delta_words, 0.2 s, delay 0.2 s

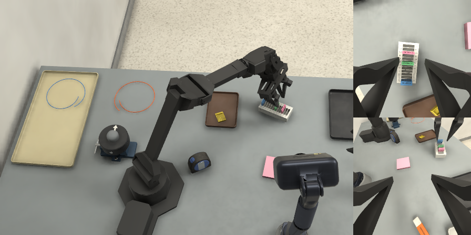R 377 1272 716, -75 61 24, 37 9 93, 66. L 194 1364 943, 21 96 -19, -50 -6 -86, 44. Camera 1449, -9 83 55, 99 11 0

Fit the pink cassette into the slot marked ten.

R right 0 L right 2 down 6 away 1 tipaway 0 open 1
